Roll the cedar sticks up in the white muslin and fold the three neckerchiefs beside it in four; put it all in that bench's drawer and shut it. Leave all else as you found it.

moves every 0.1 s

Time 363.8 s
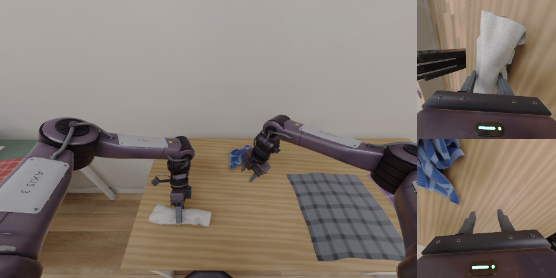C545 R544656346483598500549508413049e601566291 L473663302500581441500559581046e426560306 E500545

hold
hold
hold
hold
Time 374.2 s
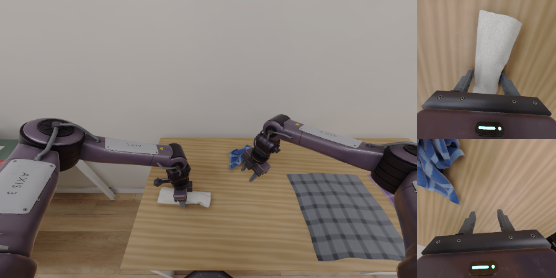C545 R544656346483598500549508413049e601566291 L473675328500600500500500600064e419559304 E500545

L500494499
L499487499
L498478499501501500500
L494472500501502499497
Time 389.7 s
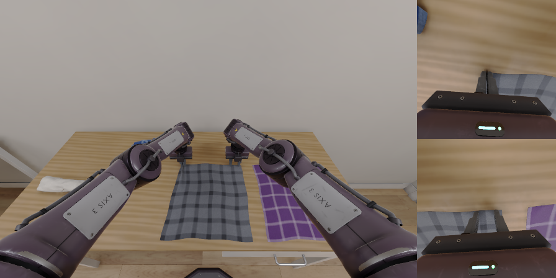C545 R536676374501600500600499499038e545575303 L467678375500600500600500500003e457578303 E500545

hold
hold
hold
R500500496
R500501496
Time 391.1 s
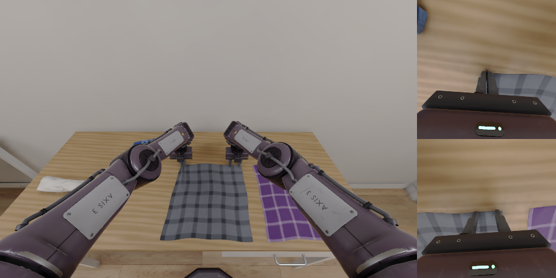C545 R536678374500600500600500499038e545577303 L467678375500600500600500500003e457578303 E500545

hold
hold
R500500496
R500500496500500500497
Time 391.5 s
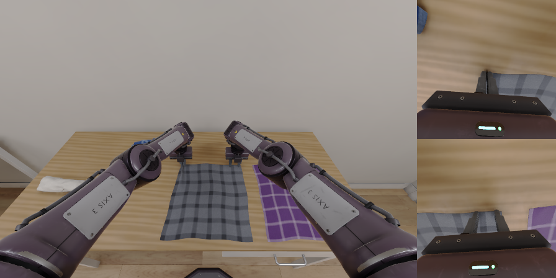C545 R536678374500600500600500499035e545577303 L467678375500600500600500500003e457578303 E500545

hold
hold
R501499496500500500497
hold
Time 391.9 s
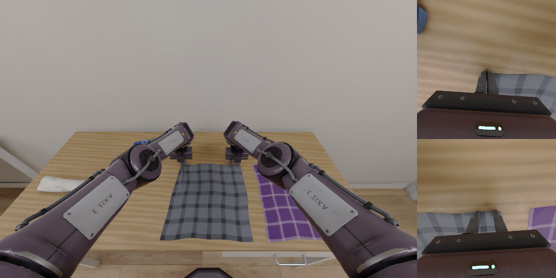C545 R536678374500600500600500499030e545577303 L467678375500600500600500500003e457578303 E500545

hold
R501499496500500500497
hold
R500499496
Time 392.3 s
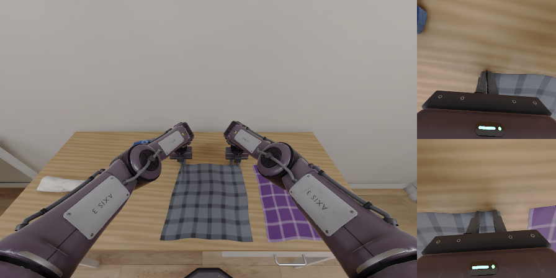C545 R536678374500600500600500499027e545577302 L467678375500600500600500500003e457578303 E500545

R500499496500500500497
hold
R500499496
R500499496501500500497
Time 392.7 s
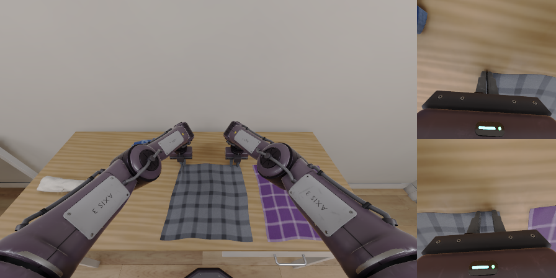C545 R536678374500600500600500499025e544577302 L467678375500600500600500500003e457578303 E500545

hold
R500500496500500500497
hold
hold
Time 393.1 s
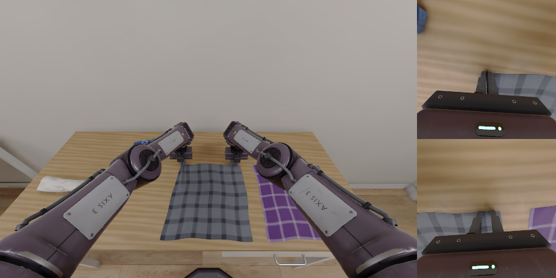C545 R536678374500600500600500499019e544577302 L467678375500600500600500500003e457578303 E500545

hold
R500499496500500500497
R500499496500500500509
hold
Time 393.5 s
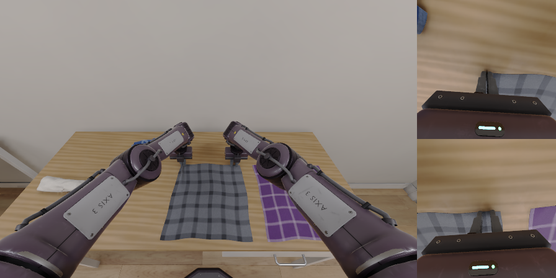C545 R535678374500600500600500499017e544577302 L467678375500600500600500500003e457578303 E500545

hold
R500499496500500500497
hold
hold
hold
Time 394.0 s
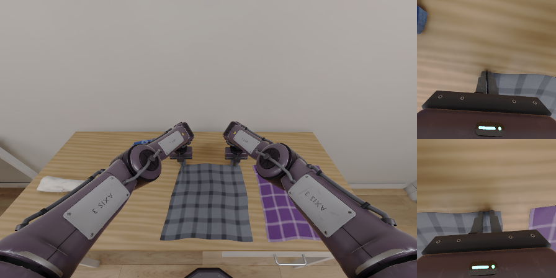C545 R535678374500600500600500500014e544577302 L467678375500600500600500500003e457578303 E500545

hold
hold
R500499496501500500497
hold
R500500496500500500500
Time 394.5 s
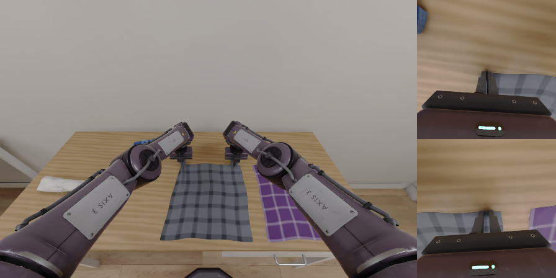C545 R535678374500600500600500500012e544577302 L467678375500600500600500500003e457578303 E500545

hold
hold
hold
R500499496500500500497
hold
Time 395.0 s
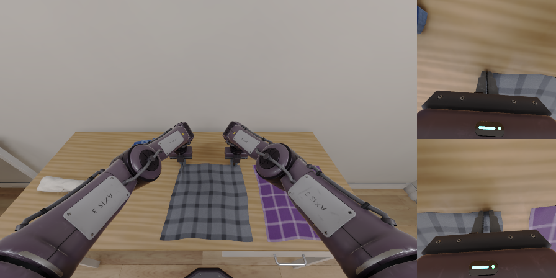C545 R535678374500600500600500499012e544577302 L467678375500600500600500500003e457578303 E500545

hold
hold
hold
hold
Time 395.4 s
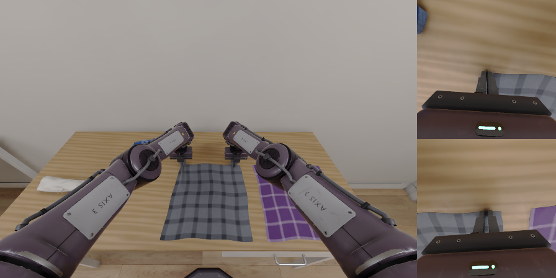C545 R535678374500600500600500499008e544577302 L467678375500600500600500500003e457578303 E500545

R500499496500500500497
R499499496
hold
hold
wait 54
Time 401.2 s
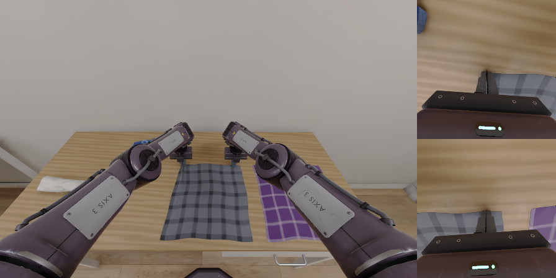C545 R535678374501600500600499500000e543578302 L467678375500600500600500500003e457578303 E500545

R501497496500500500512
R503495496500500500526
R505494497
R505494497501500500534
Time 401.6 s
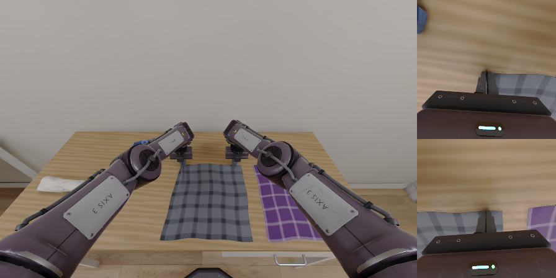C545 R536676374501600500600499500000e544576303 L467678375500600500600500500003e457578303 E500545

R505496497
R505497497
hold
hold
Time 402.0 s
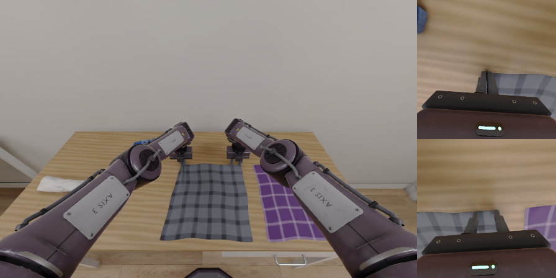C545 R537676374501600500600499499034e546575303 L467678375500600500600500500003e457578303 E500545

R501500496
R501501496
R500502496
R500503496
